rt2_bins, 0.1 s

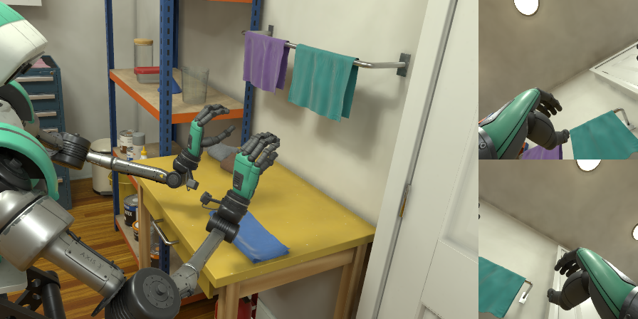R 617 -104 1164, 91 14 39, -39 -5 92, 38, tips 15 20 124, 21 73 125, 4 73 125, -13 74 121, -27 76 109. L 614 116 1164, 90 -12 41, 40 -6 -91, 39, tips 15 -20 124, 21 -73 125, 4 -73 125, -13 -74 122, -28 -76 109. Base. Camera 71 -887 1515, 47 80 -38, 87 -48 7

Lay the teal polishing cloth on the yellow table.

0 128 128 128 128 128 128 153 128 128 128 128 128 128 128 128 128 128 128 128 128 128 128 128 128 128 128 126 128 152 128 128 128 128 128 128 128 128 128 128 128 128 128 128 128 128 128 128
